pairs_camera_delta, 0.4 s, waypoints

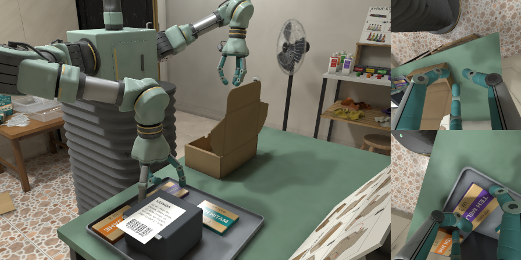R -108 148 776, -1 93 38, 76 25 -60, 100, tips 0 21 112, 66 39 146, -66 38 147. L 134 -175 1089, -7 96 26, 45 -20 87, 29, tips 0 23 147, 19 -11 147, -20 -11 147. Base. Camera 454, 1 -93 -38

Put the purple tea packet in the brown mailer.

R: position x=+0 y=+4 z=+1 rotation rx=-0.1 ry=-0.1 rz=+0.0 grip=-1 thumb thumb_x=+0 thumb_y=-1 thumb_z=-2 index index_x=+0 index_y=-1 index_z=+1 middle middle_x=+1 middle_y=+0 middle_z=+0 | L: position x=+0 y=+0 z=+0 grip=+1 thumb thumb_x=+0 thumb_y=+0 thumb_z=+0 index index_x=+0 index_y=+0 index_z=+0 middle middle_x=-1 middle_y=+0 middle_z=+0
